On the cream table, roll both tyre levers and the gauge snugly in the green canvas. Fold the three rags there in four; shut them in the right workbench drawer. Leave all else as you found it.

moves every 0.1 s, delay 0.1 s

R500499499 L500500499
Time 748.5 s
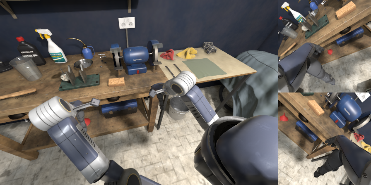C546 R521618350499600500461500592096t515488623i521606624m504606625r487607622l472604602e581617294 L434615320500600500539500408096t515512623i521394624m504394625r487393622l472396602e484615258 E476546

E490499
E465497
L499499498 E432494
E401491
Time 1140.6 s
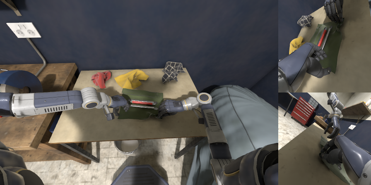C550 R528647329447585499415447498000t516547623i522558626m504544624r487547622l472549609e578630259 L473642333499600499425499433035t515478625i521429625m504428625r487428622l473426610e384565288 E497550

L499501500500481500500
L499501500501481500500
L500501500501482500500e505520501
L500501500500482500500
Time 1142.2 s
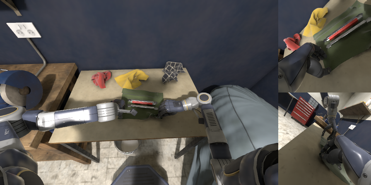C550 R528647329447585499415447498000t516547623i522558626m504544624r487547622l472549609e578630259 L472648334500600500491500400035t515478625i521429625m504428625r487428622l473426610e392589290 E497550

L500505499
L500503499
hold
hold
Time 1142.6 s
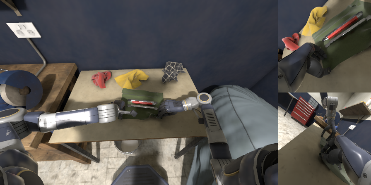C550 R528647329447585499415447498000t516547623i522558626m504544624r487547622l472549609e578630259 L472650334500600500491500400035t515478625i521429625m504429625r487428622l473426610e392589290 E497550

Lt500494500i500504500m500505500r500505500l500503500
L500502499
Li500504500m500505500r500505500l500503500
Lt501494499i500504500m500505500r500505500l500504500
Lt501493499i500504500m500505500r500505500l500504500
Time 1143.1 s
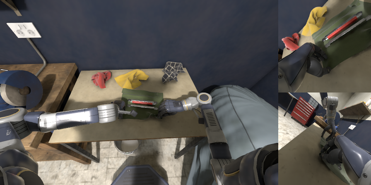C550 R528647329447585499415447498000t516547623i522558626m504544624r487547622l472549609e578630259 L472650334500600500491500400026t514475625i521433625m504434625r487434622l473429610e392589290 E497550

L499501500i500504500m500505500r500505500l500505500
Lt500496500i500504500m500505500r500505500l500506500
L499502498t500497500i500504500m500505500r500505500l500506500
Lt500497500i500504500m500505500r500505500l500506500
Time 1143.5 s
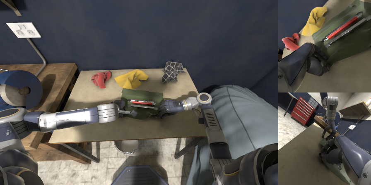C550 R528647329447585499415447498000t516547623i522558626m504544624r487547622l472549609e578630259 L472650334500600500491500400016t515469624i521437625m504440625r487439622l473435610e392590290 E497550

Lt500496500i500504500m500505500r500505500l500506500
Lt500496500i500505500m500505500r500506500l500506500
Lt500496500i500505500m500505500r500506500l500506499
Lt500495500i500505500m500505500r500506500l500506499
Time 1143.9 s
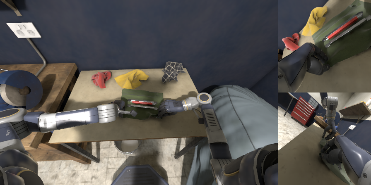C550 R528647329447585499415447498000t516547623i522558626m504544624r487547622l472549609e578630259 L472650334500600500491500400008t515466625i521442625m504445625r487446622l472443610e392590290 E497550

Lt500494500i500505500m500505500r500506500l500506500
Lt500493500i500506500m500506500l500505500
Lt500492499i500506499m500506499
Lt500491499i500508498
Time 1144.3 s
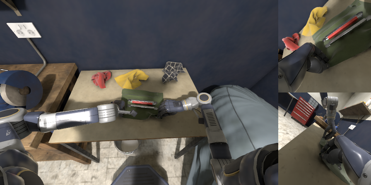C550 R528647329447585499415447498000t516547623i522558626m504544624r487547622l472549609e578630259 L472649334500600500491500400000t515463626i521446627m504451626r487453622l472450609e392589290 E497550

Lt500493498i500505498m500501499
L500502499t500489497i500507498m500503499
Lt501485495i499510497m500504498
Lt501485495
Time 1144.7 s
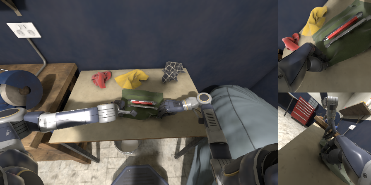C550 R528647329447585499415447498000t516547623i522558626m504544624r487547622l472549609e578630259 L472649334500600500491500400000t516461625i521447626m503452626r487453622l472451609e392589290 E497550

Lm501504498
hold
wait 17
L500499499t501479492i499513495m500506497
L500498498t502475490i499515494m500507497
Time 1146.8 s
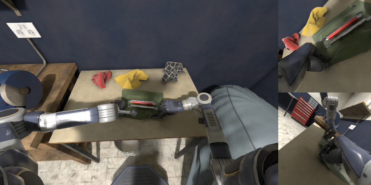C550 R528647329447585499415447498000t516547623i522558626m504544624r487547622l472549609e578630259 L472649334500600500491500400000t516461625i521447626m504452626r487453622l472451609e392589290 E497550

L500497498t502475489m500507496
L500495498
L500492500t502475490
L500490501t502476490
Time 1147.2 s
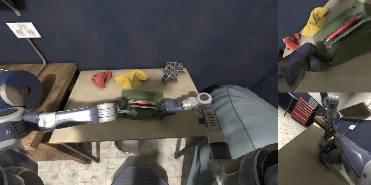C550 R528647329447585499415447498000t516547623i522558626m504544624r487547622l472549609e578630259 L472647334500600500491500400000t515459625i523448626m503452625r487453622l472451609e392589290 E497550

L500489502
L500490502
L500494501
L500497500
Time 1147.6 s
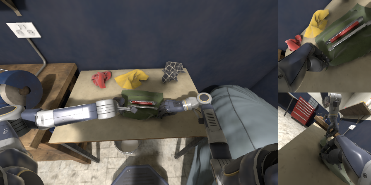C550 R528647329447585499415447498000t516547623i522558626m504544624r487547622l472549609e578630259 L472644335500600500491500400000t515459625i523448626m503452625r487453622l472451609e392587291 E497550

hold
hold
hold
R501492505500501500500 L500497505497500501500
R502486511500502500500 L500493512493500501500
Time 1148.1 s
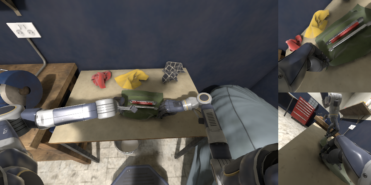C550 R528647329447585499415447498000t516547623i522558626m504544624r487547622l472549609e579630260 L472643335500600499491499400000t515459625i523448626m503452625r487453622l472451609e393586292 E497550

R502484514500503500500 L500491514491500500500
R502485514500503500500 L500492514491500500500e506487511
R502488515500502500500 L501494516491500501500
R502491517500502500500 L501496519491500501500
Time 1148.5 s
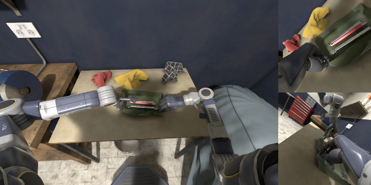C550 R530640336447585501415447502000t516547623i522558626m504544624r487547622l472549609e582627265 L472640342498599484491484402000t515459625i523448626m503452625r487453622l472451609e396581297 E497550

R502493519500503501500 L500497521491500501500
R503495519 L500498521492500500500
R503500519501503500500 L501501519492500500500
R502505519 L501505519491499501500
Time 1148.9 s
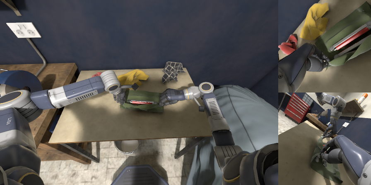C550 R531638345447585503416447505000t516547623i522558626m504544624r487547622l472549609e584623271 L473640351497596471491470405000t515458625i523448626m503452625r487453622l472451609e402580302 E497550

R501507519500502500500 L500507519491499501500e519497513
R502507519500503500500 L500507519492500501500
R501507515 L500507516494500501500
R501507510501502500500 L500507511495500500500
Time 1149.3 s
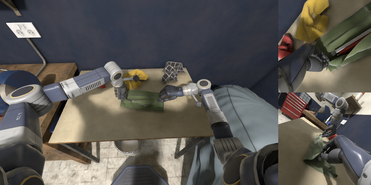C550 R532641353447585504416447508000t516547623i522559626m504544624r487547622l472549609e584620277 L473642358496591459492459409000t515458625i523448626m503452625r487453622l472451609e410579307 E497550

R500507508501502500500 L500507509496500500500
R500507508e501495507 L500507510496500500500
R501506509500502499500 L500507510496500500500
R501506508 L500506509497500501500
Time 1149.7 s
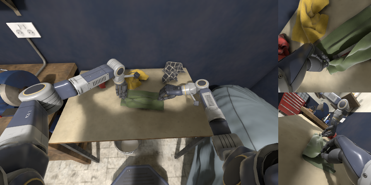C550 R532645357447585506416447509000t516547623i522559626m504544624r487547622l472549609e584619280 L473645363496588453492453412000t515458625i523448626m503452625r487453622l472451609e417580310 E497550

R500504504500501500500 L500504505
L500501501500500500500
hold
hold
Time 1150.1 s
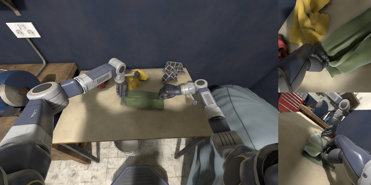C550 R532646359447585506416447511000t516547623i522559626m504544624r487547622l472549609e583619281 L473647365495587451493450413000t515458625i523448626m503452625r487453622l472451609e419580310 E497550

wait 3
R499499499
R499498500
L499499499
R499499499
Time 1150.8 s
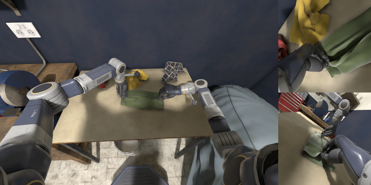C550 R532646359447585506416447511000t516547623i522559626m504544624r487547622l472549609e583619281 L473647365495587451493451413000t515458625i523448626m503452625r487453622l472451609e419580310 E497550

hold
hold
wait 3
R501499502 L500500500
R501499505 L499500501
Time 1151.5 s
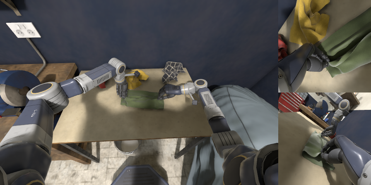C550 R532646360447585506416447511000t516547623i522559626m504544624r487547622l472549609e583618281 L473647365495587451493451413000t515458625i523448626m503452625r487453622l472451609e419580310 E497550

R501500507 L499500502
R502500506 L499500502
R502500506 L499500502m502506497
R501499505 L499499502
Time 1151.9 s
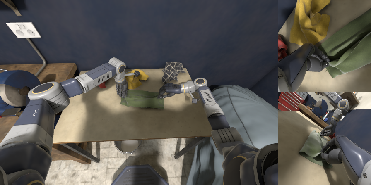C550 R533646363447585506416447511000t516547623i522559626m504544624r487547622l472549609e583616284 L473647366495587451493451413000t515458625i523448626m503452625r487453622l472451609e420580310 E497550

R501499503
hold
hold
hold
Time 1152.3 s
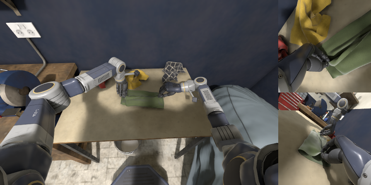C550 R534646364447585506416447511000t516547623i522559626m504544624r487547622l472549609e583616286 L473647367495587451493451413000t515458625i523448626m504452625r487453622l472451609e420580311 E497550

hold
R500500499t501515493i499488495m500499499r500501500l500501500 Lt502480492i497513495m501505497r500499500l500499500
R501500499t500502498i499495497m500508501r500508500l499506500 L500499500t501493496i498503498m500496499r500492500l499494501
Rt499488501i499502499m500514502r500515500l500514500 Lt500508499i498492499m500485501r499485500l499485501
R502498499t499482502i499505500m499515502r500512500l501512500 L499498501t500514500i499487500m500487500r500484500l500483500
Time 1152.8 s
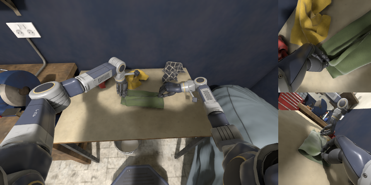C550 R534647364447585506416447511000t516546622i522560625m504549624r487554622l471555609e583616286 L473647367495587451493451413000t515459624i522446626m504447625r487446622l471444610e420580311 E497550

R505495500t499480502i499505500m500512501r500508499l500509500 L499493502501501500500t500516501i498485500m500486500
R509492501t500489501m500508500r500506500l501506500 L499489502503503499500t500509501i499492500m500494500r501494500l501494499
R510490501t500497500i500501500m500505500r500504500 L498487502504503499500i499499499m500497500
R510490501 L497487503504503499500t500499500e494493499
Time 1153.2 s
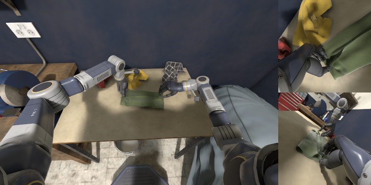C550 R537644364447585507416447511021t515528625i521565625m504563625r487564622l473566609e584614286 L472643368495589454490454412024t515473625i521434626m504434626r488434622l472432609e419579310 E497550

R510491501l500501500 L498487503504503499500e495492500
R509491501t500501500 L498489503504503500500
R505494501 L499493501503502500500
hold
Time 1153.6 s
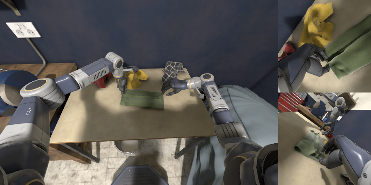C550 R541641365447585506416447511020t515529624i521564626m504564625r487565622l473567609e586612287 L472639370493591459486459410022t515472625i521435625m504435625r488434622l472432609e416576310 E497550

L500499499
hold
Rt500496500i500504500m500504500r500504500l500504500 L500499499500501499500t500504500i500496500m500496500r500496500l500496500
R497499500500500498500t500491500i500508500m500509500r500509500l500509500 L500500500501507498500t500508500i500493500m500493500r500493500l500493500
R494498501500500495500t500492500i500508500l500508500 L501500500503513497500t500507500m500493500
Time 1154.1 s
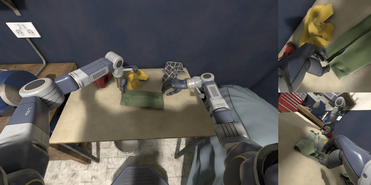C550 R541641365448585506416447511024t515528624i521566626m504566625r487567622l473569609e586612287 L472639370493591460483459410026t515473625i521433625m504433625r488432622l472430609e416577310 E497550

R493498501500499493500 L501500501503515496500
R493499501500500493500 L501499501503516496500
R493498501500500494500 L501499501503516496500
R494498501499500494500 L501499501504516495500
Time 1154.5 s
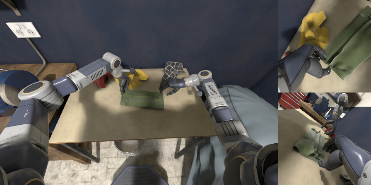C550 R539641366456590506411456511037t515521624i521573626m504573625r487574622l472575609e586611289 L473639371490593466461464415037t515479624i521428625m504427625r488427622l472425609e414579309 E497550

R494498501499500494500e502492507 L501499501504516495500e497503498
R493499501500499494500 L501499501503516496500
R493498501500499494500 L501500501503516496500
R493498502500500494500 L502500500503516496500
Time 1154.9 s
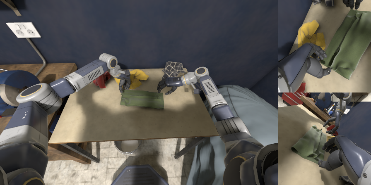C550 R536640367464593504407464510037t515521624i521573626m504573625r487574622l472575609e586608291 L473639373488596473439472426037t515479624i521428625m504427625r488427622l472425609e413581308 E497550

R494499502500500494500 L501499501503516496500
R494499501500500494500 L501499501503516496500
R493498501499500494500 L501500500504516496500
R493498501499499494500 L501500500504516496500
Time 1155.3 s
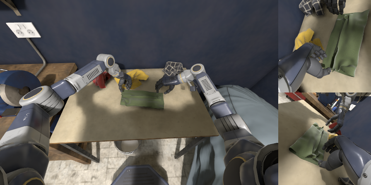C550 R534640368473596504404473510037t515521624i521573626m504573625r487574622l472575609e586606293 L474639374488597480421479442037t515479624i521428625m504427625r488427622l472425609e413584307 E497550

R493499501500499494500 L500499501503516496500
R494499501500500494500 L501499501503516496500
R493498501500500494500 L501499501503516496500e508500503
R493498501500500494500 L501500501503516496500
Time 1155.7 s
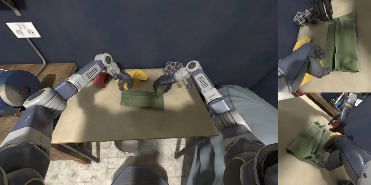C550 R531640370483599502402483510037t515521624i521573626m504573625r487574622l472575609e585604296 L475639375491599489407488465037t515479624i521428625m504427625r488427622l472425609e416585307 E497550

R493499501500499494500 L500499501503516496500
R494499501499499494500 L500500500503516496500
R494498501499500494500 L501499501504516496500
R494498501500500494500 L501499501504516496500
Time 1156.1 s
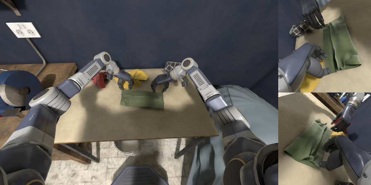C550 R529640370492600501401492509037t515521624i521573626m504573625r487574622l472575609e584601300 L475640376495600495401495489037t515479624i521428625m504427625r488427622l472425609e420586309 E497550

R493499501500500494500 L501499501503516496500
R493499501500500494500 L501500501503515496500
R496499501 L500500500502509498500
hold
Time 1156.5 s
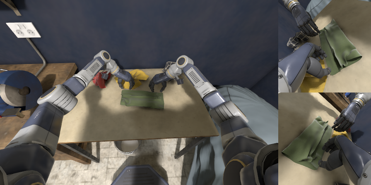C550 R527640371500600501400500509037t515521624i521573626m504573625r487574622l472575609e582599302 L476640377500600500400500509037t515479624i521428625m504427625r488427622l472425609e426584311 E497550

L499499498500500500500
hold
L500499498
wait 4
L499500498
hold
hold
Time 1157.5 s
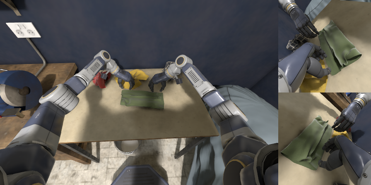C550 R527640371500600501400500509037t515521624i521573626m504573625r487574622l472575609e582599302 L476640377500600500400500509037t515479624i521428625m504427625r488427622l472425609e425584311 E497550

L500499498
hold
R500502499 L500502498
R501508499 L499508498
R501512499 L499512498
R501513500 L500512499
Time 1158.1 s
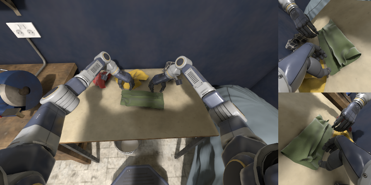C550 R527643372500600501400500509037t515521624i521573626m504573625r487574622l472575609e581600302 L476643377500600499400500509037t515479624i521428625m504427625r488427622l472425609e426586311 E497550

R501511500 L501510499
R500508499 L500508498
R499506498e499498502 L499506498
R499505499 L499505498
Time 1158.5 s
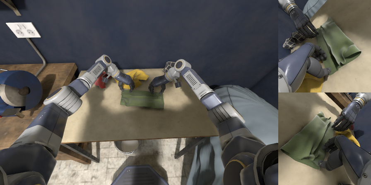C550 R527648372500600501400500509037t515521624i521573626m504573625r487574622l472575609e581601301 L476648377500600499400500509037t515479624i521428625m504427625r488427622l472425609e428587311 E497550

R500505499 L500505498
R500506498 L500505498
R500505499 L500504499
hold
